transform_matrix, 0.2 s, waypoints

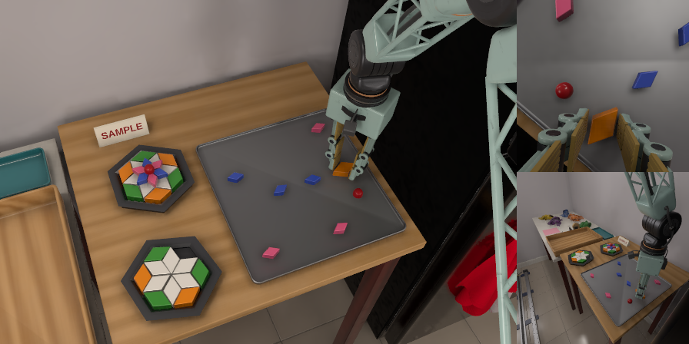R 788 -188 39, 0 0 -100, 83 56 0, 40. Camera 184 319 1026, 53 -25 -81, -38 -92 4
matrix: -0.560 0.828 -0.003 0.788 0.828 0.560 -0.001 -0.188 0.001 -0.003 -1.000 0.039; gripper: 0.040

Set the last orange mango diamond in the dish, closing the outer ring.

matrix: -0.567 0.823 0.005 0.788 0.823 0.567 -0.003 -0.188 -0.006 0.003 -1.000 0.039; gripper: 0.024
